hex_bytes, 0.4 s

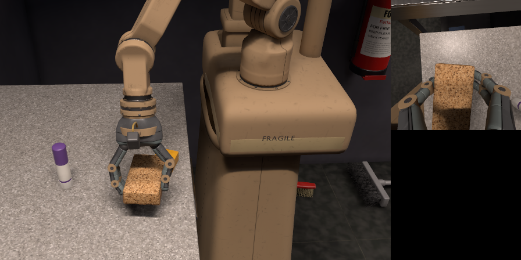R -82 520 557, 3 93 -37, -100 1 -6, 57, tips 0 -39 122, 10 33 123, -10 31 123. Camera 587, 1 58 81, 100 -2 0

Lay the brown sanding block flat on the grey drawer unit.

8687B686F8337D67479A3800800800800800800800800800
